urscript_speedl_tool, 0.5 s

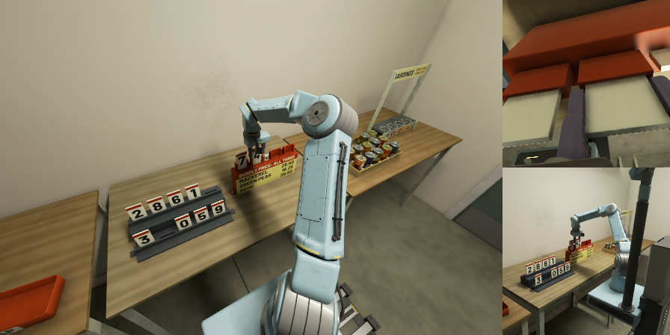R 2 506 663, -1 100 0, 88 0 48, 50. Base. Camera 1520, 0 66 75, 100 0 0

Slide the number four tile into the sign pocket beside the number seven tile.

speedl(in_tool([0.000, 0.000, -0.004, 0.01, 0.01, 0.00]), a=5)
rq_move(25)
set_base([0.000, 0.000, 0.000])
